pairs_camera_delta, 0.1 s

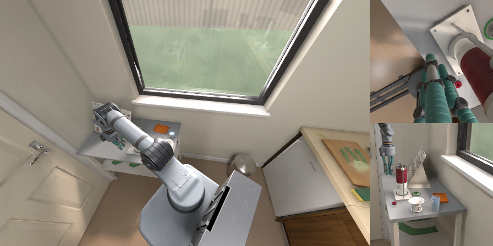R -489 184 953, 0 67 74, -6 -74 67, 16. Base. Camera 991, 0 -67 -75

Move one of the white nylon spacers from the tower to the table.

position x=-1 y=+41 z=+35 rotation rx=+0.3 ry=+3.3 rz=+4.5 grip=-6 | base forward=+0 left=+0 turn_left=+0.0
